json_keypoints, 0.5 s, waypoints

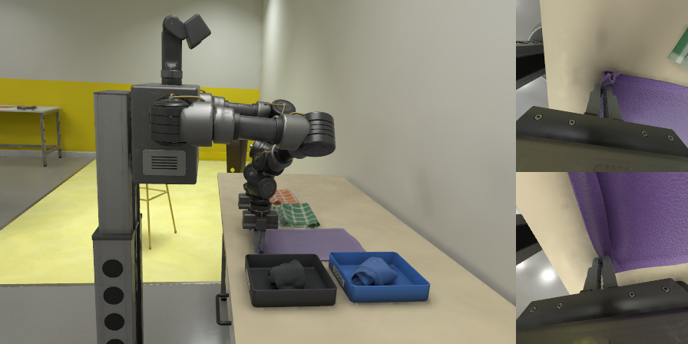R 333 -71 848, 0 0 -100, 100 -1 0, 6. L 334 129 848, 0 0 -100, 100 -2 0, 8. Base. Camera 159 -1328 1385, 12 97 -22, 99 -12 5
{"right": {"points": [332.5, -70.7, 968.2, 319.9, -70.8, 848.2, 345.6, -71.1, 848.2]}, "left": {"points": [334.1, 129.4, 968.2, 348.0, 129.0, 848.2, 320.4, 129.4, 848.2]}, "base": [0.0, 0.0, 0.000]}

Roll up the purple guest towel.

{"right": {"points": [375.4, -70.6, 972.9, 331.4, -70.8, 860.4, 357.6, -71.2, 853.5]}, "left": {"points": [376.7, 128.4, 973.9, 359.4, 129.3, 854.3, 332.4, 129.7, 861.5]}}
